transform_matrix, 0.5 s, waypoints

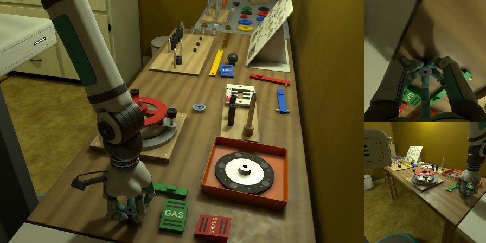R 549 -162 17, 0 0 -100, 31 95 0, 24, tips 0 -20 146, 18 -6 145, 12 17 146, -11 16 146, -19 -6 146. Camera 787 -616 613, -21 80 -56, 96 27 2
matrix: -0.952 0.306 -0.002 0.549 0.306 0.952 0.004 -0.162 0.003 0.003 -1.000 0.017; gripper: 0.024; thumb: 0.000 -0.020 0.146; index: 0.018 -0.006 0.145; middle: 0.012 0.017 0.146; ring: -0.011 0.016 0.146; little: -0.019 -0.006 0.146

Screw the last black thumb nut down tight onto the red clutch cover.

matrix: -0.971 0.238 -0.001 0.548 0.238 0.971 0.003 -0.161 0.001 0.003 -1.000 0.090; gripper: 0.009; thumb: 0.000 -0.010 0.141; index: 0.007 -0.002 0.138; middle: 0.002 0.004 0.138; ring: -0.004 0.005 0.139; little: -0.005 -0.001 0.139
